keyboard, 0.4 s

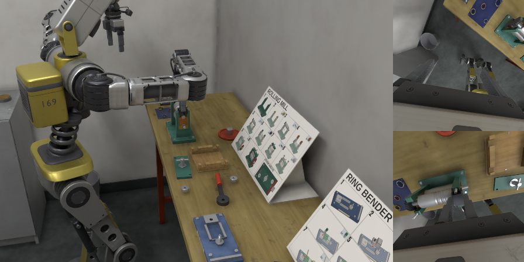R -52 660 1474, 1 100 0, 22 0 -97, 24. L -352 472 1707, 0 100 0, 55 0 -83, 110. Base. Camera 815, 0 46 89, 100 -1 0

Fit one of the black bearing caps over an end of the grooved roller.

R> f8 x4
